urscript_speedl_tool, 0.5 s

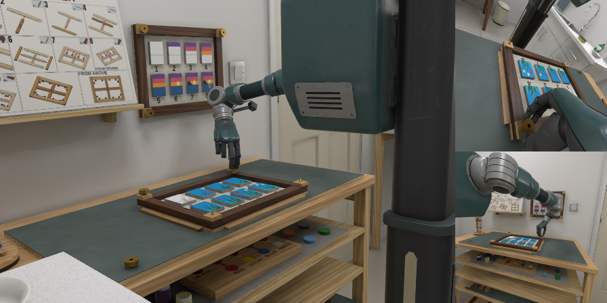R 5 291 1293, 0 100 0, 15 0 -99, 20, tips 15 29 124, 24 63 125, 7 64 125, -10 40 65, -22 39 59. Base. Camera 357, -1 19 98, 100 4 0

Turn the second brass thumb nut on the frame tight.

speedl(in_tool([0.002, -0.001, 0.002, 0.01, 0.00, 1.38]), a=5)
rq_move(247)
set_thumb([0.002, 0.015, -0.005])
set_index([-0.001, -0.007, -0.002])
set_middle([-0.001, -0.007, -0.002])
set_ring([0.000, 0.000, -0.008])
set_little([0.001, 0.002, -0.005])
set_base([0.000, 0.000, 0.000])
